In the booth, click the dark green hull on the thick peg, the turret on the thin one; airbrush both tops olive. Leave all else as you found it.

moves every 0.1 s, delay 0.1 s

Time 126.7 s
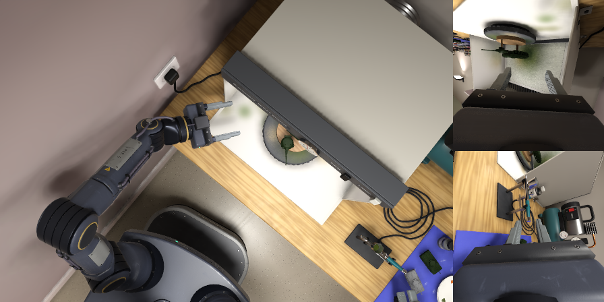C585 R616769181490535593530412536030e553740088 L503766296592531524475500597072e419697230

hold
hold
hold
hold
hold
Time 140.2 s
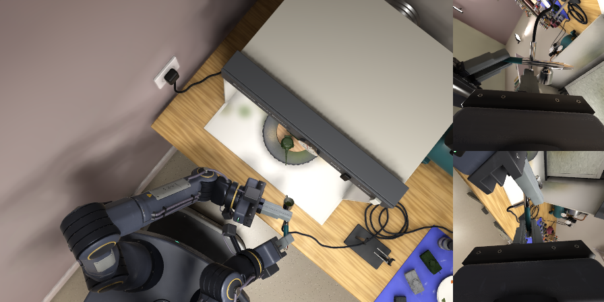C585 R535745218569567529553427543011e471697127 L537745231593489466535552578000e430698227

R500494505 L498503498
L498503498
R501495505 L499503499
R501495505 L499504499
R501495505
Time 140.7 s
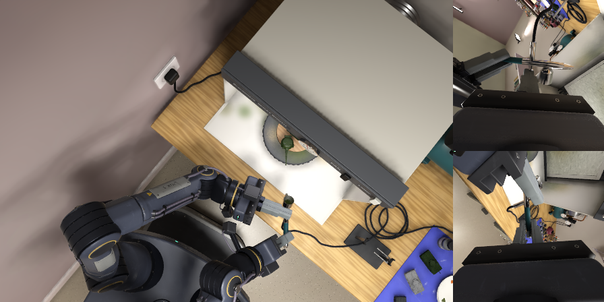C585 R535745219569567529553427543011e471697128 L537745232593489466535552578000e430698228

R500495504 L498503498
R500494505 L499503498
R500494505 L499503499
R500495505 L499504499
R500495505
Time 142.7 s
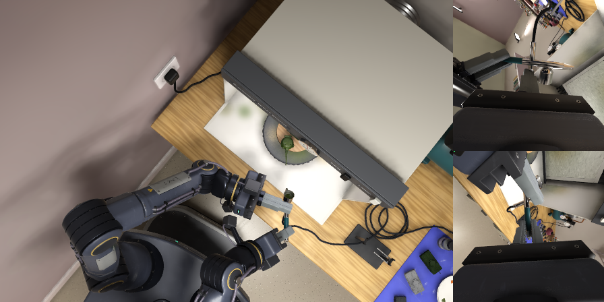C585 R535745222569567529553427543011e472696131 L537745235593489466535552578000e431698229

hold
hold
R501495503 L499504497
hold
R500495504 L499503498
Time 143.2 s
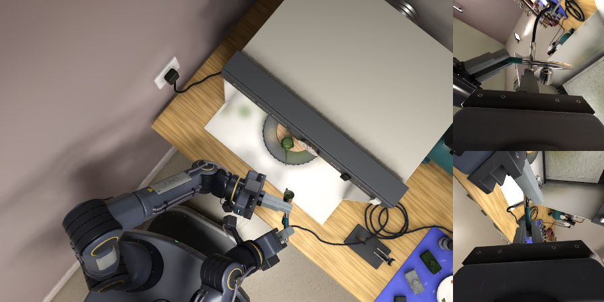C585 R535745223569567529553427543011e472696131 L537745235593489466535552578000e431699229

R500494505 L499503498
R500494505 L499503499
R500495505 L499503499
R500495505 L498503499
R500494505 L498503499
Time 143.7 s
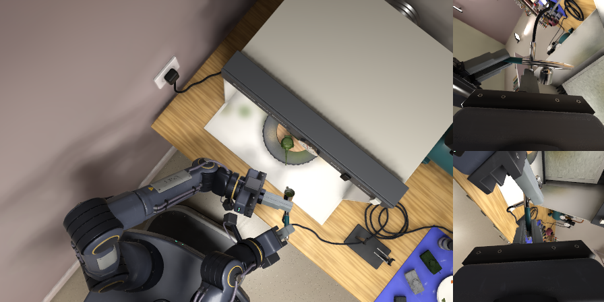C585 R536745224569567529553427543011e472696133 L537745237593489466535552578000e431699230

R501494505 L499503499
R501495505 L499503499
R500495505 L499504499
R500495505 L498503499
R500495506 L499503499
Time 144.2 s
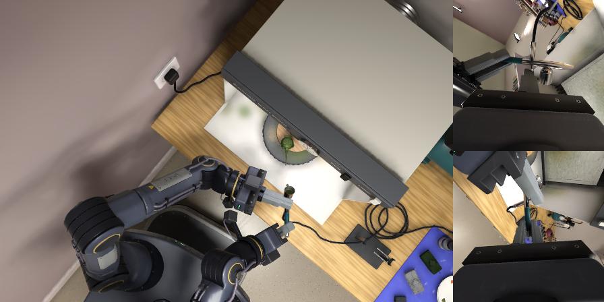C585 R536745225569567529553427543011e472695134 L537745238593489466535552578000e431699230

R501494505 L499503499
R501495505 L499503499
R500495505 L499503499
R500495505 L499504499
R500495505 L499504499
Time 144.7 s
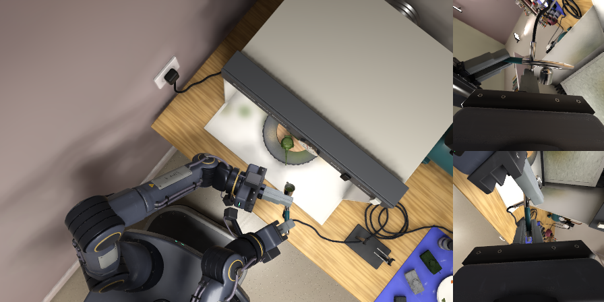C585 R536745227569566529553427543011e472695136 L537745240593489466535552578000e431699231

R501495505 L499503499
R500494505 L499503499
R500494505 L499503499
R500495506 L499504499
R500495505 L499504499
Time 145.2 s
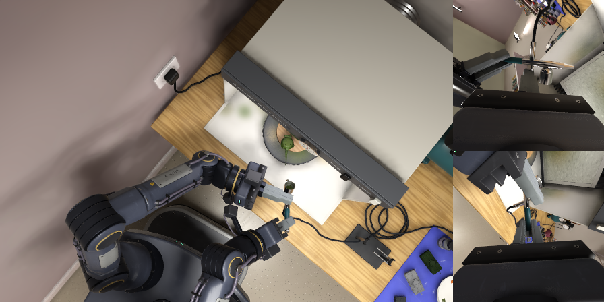C585 R536744228569567529553427543011e472695137 L538745241593489466535552578000e432700231

R500494505 L499503499
R500494505 L499502499
R500494505 L498502499
R500494505 L498502499e503499498
R500493505 L499502499
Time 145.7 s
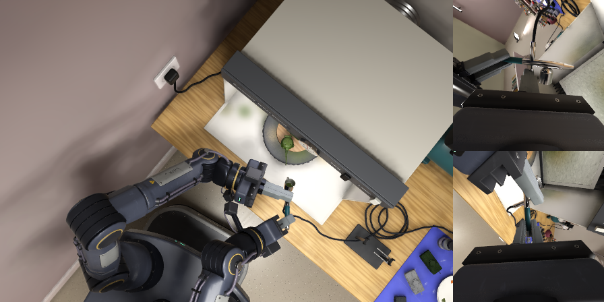C585 R536744230569566529553427543011e472695139 L538744243593489466535552578000e432700232

R501494505 L499502498
R500494505 L499502499
R500493505 L498502499
R500493505 L498502499
R500493505 L499502498
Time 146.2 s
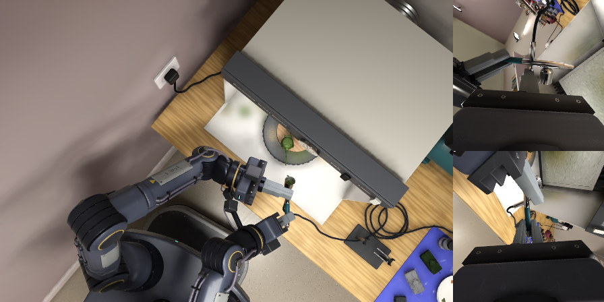C585 R536744231569567529553427543011e471695140 L537744244593489466535552578000e432700231

R500494505 L499502498
R500494505 L498502499
R500493505 L498502499
R500493505 L499502499
R500493507 L499501501
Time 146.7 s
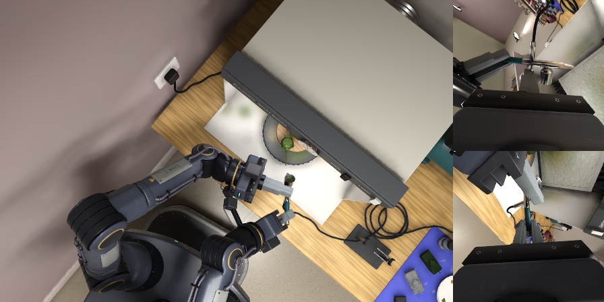C585 R536743233569566529553427543011e471695142 L537743245593489466535552578000e432700232

R500492509 L498500503
R500491511 L498499504
R500491511 L498499505
R500491510 L498500504
R500492508 L499501501
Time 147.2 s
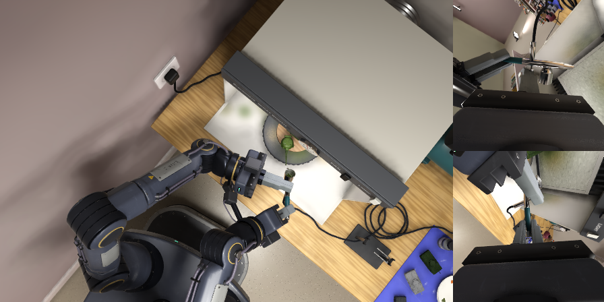C585 R535742236569567529553427543011e471695145 L537742249593489466535552578000e432700232

L499502499
hold
hold
hold
hold
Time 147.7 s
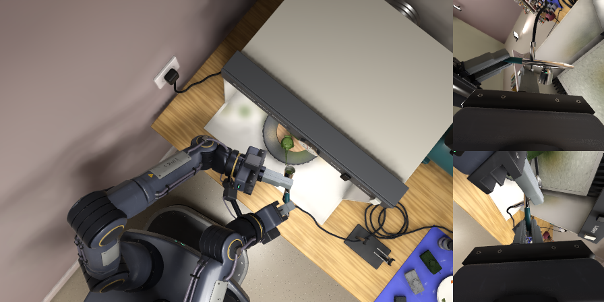C585 R535741237569566529553427543011e471695146 L537741250593489466535552578000e432701233

R501495503
R502494503 L500503497
R503494504 L502503498
R504494505 L503503499
R505494507 L503503501
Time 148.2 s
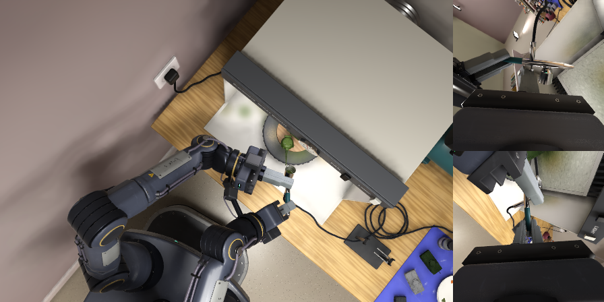C585 R536741238569567529553427543011e472695147 L538741251593489466535552578000e433701233

R506494508 L504502501
R506494508e504500505 L504502501
R506494507e504500504 L504502501
R506494507e501500505 L504502501
R506494508 L505502501
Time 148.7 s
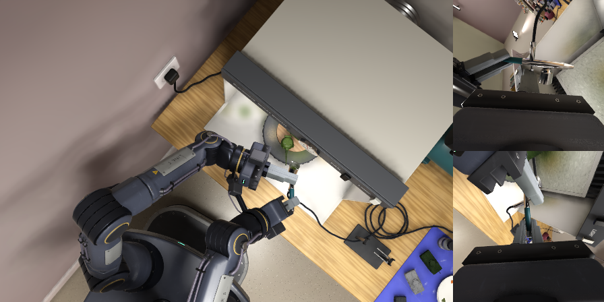C585 R539740240569567529553427543011e474694149 L540741253593489466535552578000e435702234

R506494508 L505503501
R506494508 L504503501
R506493508 L504502501
R506493508 L504502501
R506494508 L504502501
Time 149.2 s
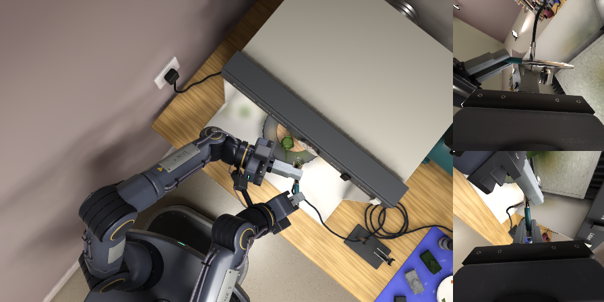C585 R541740243569567529553427543011e475694153 L543740256593489466535552578000e437704236

R506494507 L504503501
R506494507 L505503501
R506494508 L504502502
R506494508 L504503502
R506494508 L504502501
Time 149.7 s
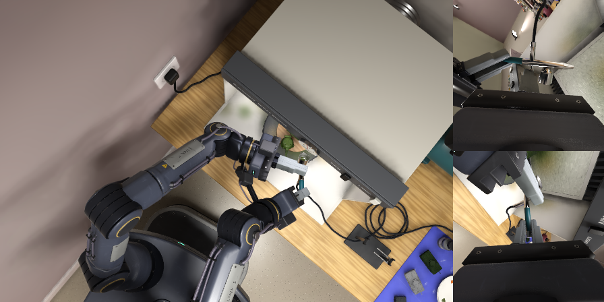C585 R544740246569567529553427543011e476694156 L546740259593489466535552578000e439705237

R506494507 L505503501
R506493507 L504502501
R506494508 L504503501
R506494508 L504503501
R506494508 L504502501
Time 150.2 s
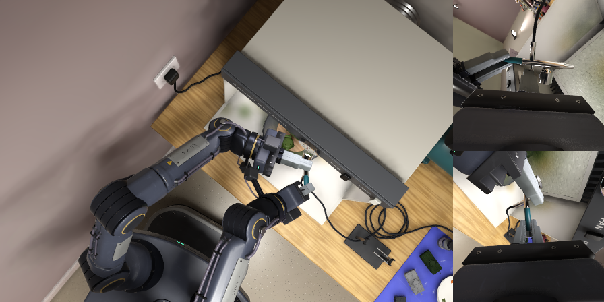C585 R547739249569567529553427543011e477694159 L549739262593489466535552578000e442707238

R506493508 L504502501
R506493508 L505502501
R506494508 L505503501
R506494508 L504503502
R506494508 L504502501
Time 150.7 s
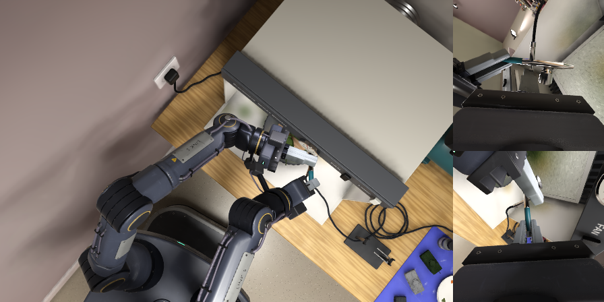C585 R550739251569567528553427543011e478694163 L552739264593489466535552578000e444709240

R506493507 L504502501
R506494507 L504502501
R506494508 L504503502
R506494508e505500505 L504503501
R505494506 L504503500
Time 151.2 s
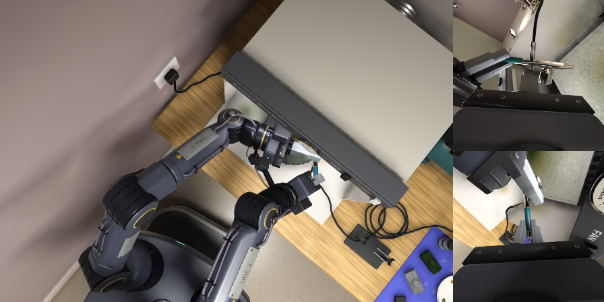C585 R553738254569567529553427543011e480695166 L555738267593489466535552578000e446711241

R505494504 L504502498
R505494503 L503503497
R504494501 L503503495
R504495500 L502503494
R504495500 L502504494
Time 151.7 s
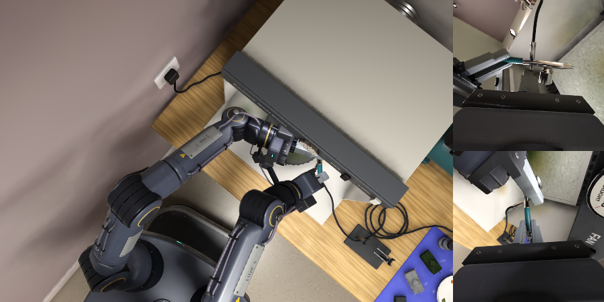C585 R555738255569567529553427543011e482694167 L557738268593489466535552578000e448712241

R504495500 L503504494
R504495499 L503503493
R504494499 L503503493
R504494499 L503503493
R504495500 L503504493
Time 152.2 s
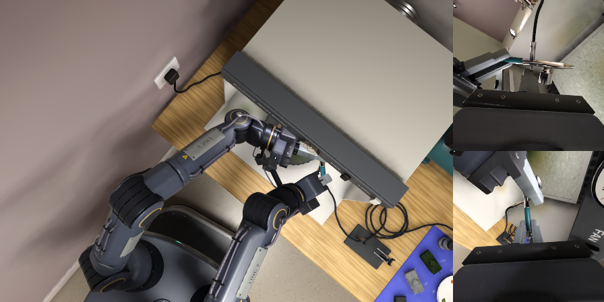C585 R557738254569566529553427543011e483694166 L559738267593489466535552578000e449712241

R504495499 L503504493
R504494499 L503503493
R504494499 L503503493
R504495500 L502504494
R504495500 L502504494
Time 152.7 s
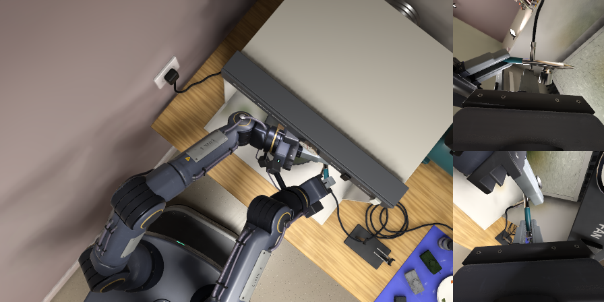C585 R559738252569567529553427543011e484694165 L561738265593489466535552578000e450713240

R504494500 L503503493
R504494499 L503503493
R504495500 L502503493
R504495500 L502503494
R504494499 L502503493
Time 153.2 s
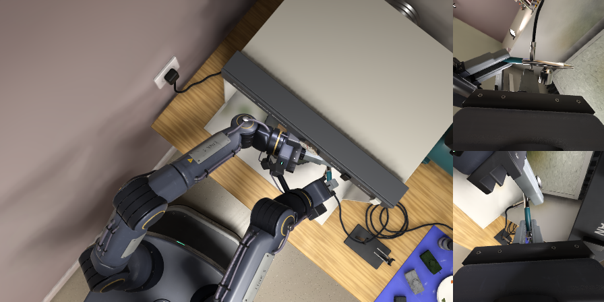C585 R561738251569567529553427543011e484693164 L563739264593489466534552578000e451713240

R504494499 L502503493
R504495499 L503504493
R504495500 L503504493
R503495500 L502504494
R503494500 L501503494
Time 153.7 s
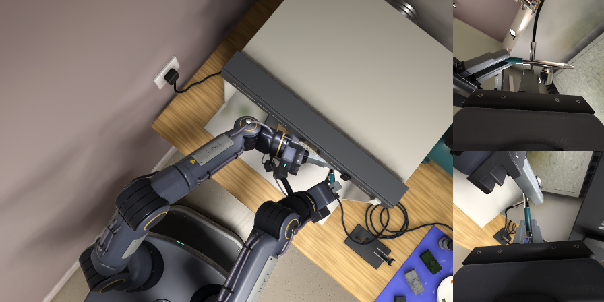C585 R563739249569567529553427543011e485693163 L565739262593489466535552578000e452713240

L501504495
R502495501 L500504495
hold
hold
hold
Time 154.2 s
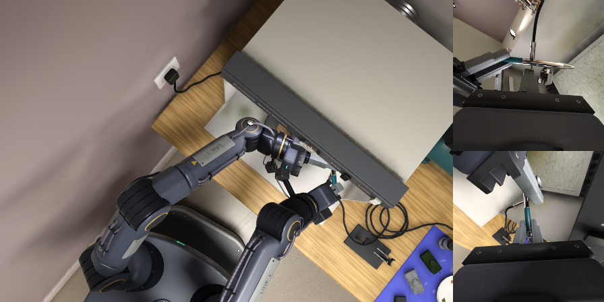C585 R564739249569567529553427543011e486693163 L565739262593489466535552578000e452713239

hold
hold
R500494502 L498503496
R499494501 L498503495
R498495500 L496504494
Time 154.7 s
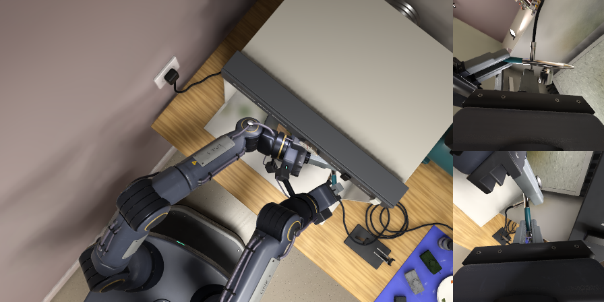C585 R564739249569567529553427543011e486693163 L565739261593489466535552578000e452713239

R496495499 L495504493
R496495498 L494504492
R495495497 L494504491
R495495497 L494504490
R495495497e499499492 L493504491
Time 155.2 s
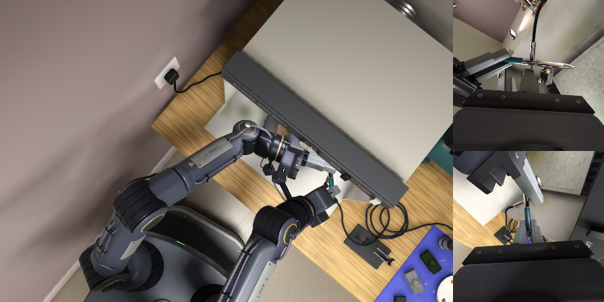C585 R562739247569567529553427543011e484692161 L563739260593489466535552578000e451712239

R495495497e499499492 L493504491
R495495497 L494504491
R495495497 L494504491
R495495497 L493504491
R495495497 L493504491e499496495
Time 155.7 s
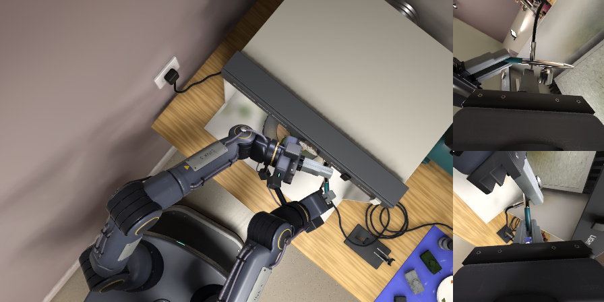C585 R559739244569567529553427543011e483692157 L561739257593489466535552578000e448710237

R495495497 L493504491
R495496497 L494504491
R495495497 L494504491
R495495497 L493504491
R495495497 L493504491
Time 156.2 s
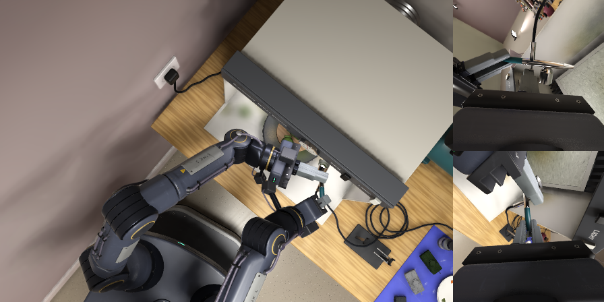C585 R556740241569566529553427543011e482692154 L558740254593489466535552578000e446707235

R495495497 L493504491
R495496497 L494504490
R495496496 L494504490
R495495497 L493504491
R494495497 L493504491
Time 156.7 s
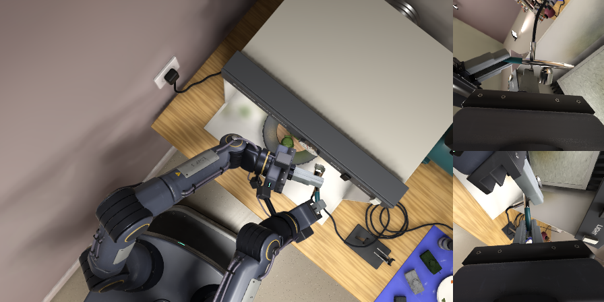C585 R553740238569566529553427543011e480692150 L555740251593489466535552578000e444706234

R495495497 L493504491
R495495497 L494504491
R495495497 L494504491
R495496497 L493504491
R494496497 L493504491
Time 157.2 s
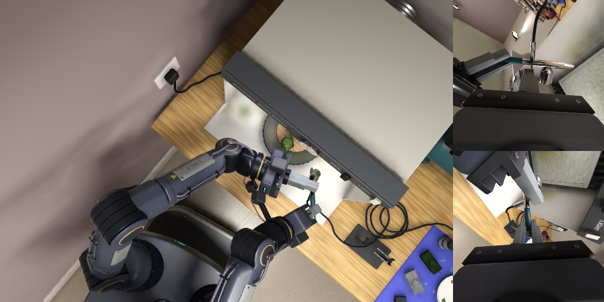C585 R551740236569567529553427543011e478692147 L552740248593489466535552578000e442704233

R495495496 L494504490
R495495497e499500492 L494504491
R495495497e499500492 L494504491
R495496497 L493504491
R494496497 L493504490
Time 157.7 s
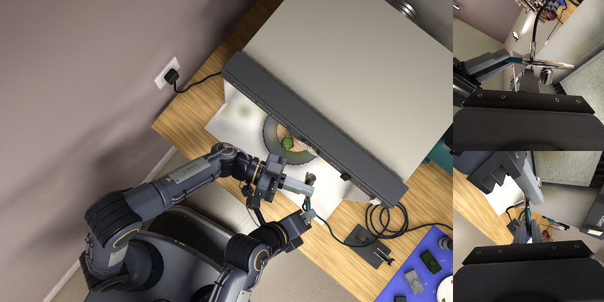C585 R548740233569566529553427543011e478693144 L549741246593489466535552578000e439702232

R494495497 L493504491
R495495498 L494504492
R496495499 L494504493
R496495500 L495504494
R496495502 L495504496
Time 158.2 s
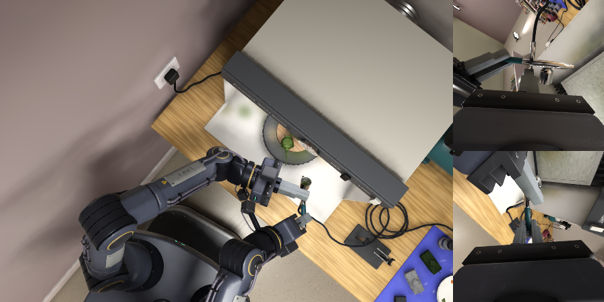C585 R545741230569567529553427543011e476693141 L547741243593489466535552578000e437701231

R496495504 L495504498
R496495505 L495503499
R496494505 L495503499
R497495505 L495503499
R497495505 L496503499
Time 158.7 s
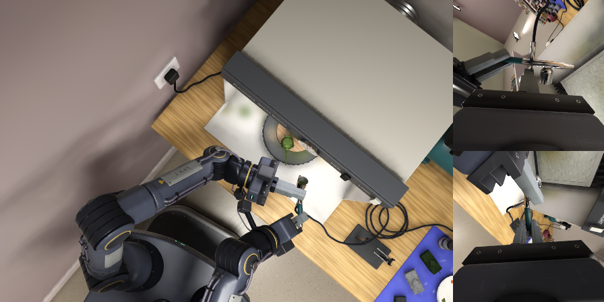C585 R543741231569566529553427543011e475693141 L545741244593489466535552578000e436701231

R497495505 L496503499
R496495505 L495503499
R496495505 L495503499
R497494505 L496503499
R497494505 L496503499
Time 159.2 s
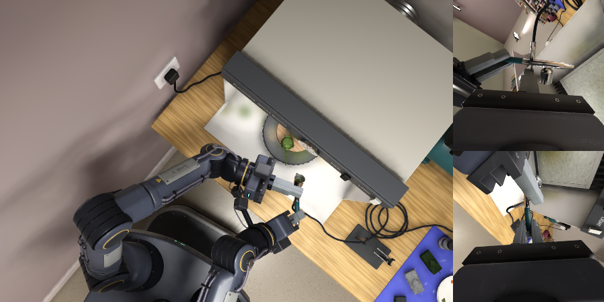C585 R541741232569566529553427543011e474694142 L543741245593489466535552578000e435701232

R497495505 L495503499
R496495505 L495503499
R497495505 L495503499
R497495505 L496503499
R497495505 L496503499
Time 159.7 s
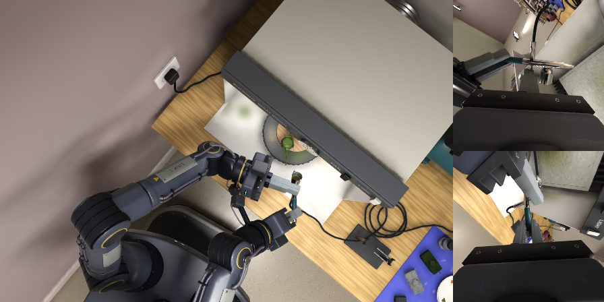C585 R539741234569566529553427543011e473694144 L541741247593489466535552578000e434701232

R497495505 L495503499
R496495505 L495503499
R497495505 L496503499
R497495505 L496503499
R497495505 L496503499
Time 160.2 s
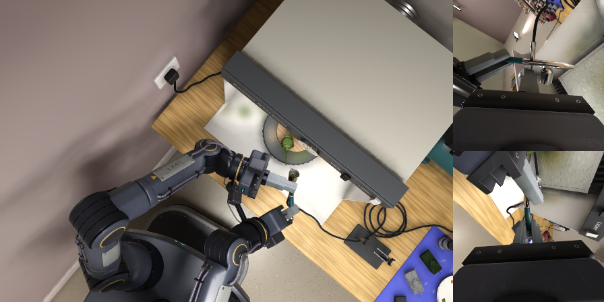C585 R538741235569566529553427543011e472695145 L539741248593489466535552578000e433701233

R497495505 L496503499
R497495505 L496503499
hold
R499495503 L498503497
hold
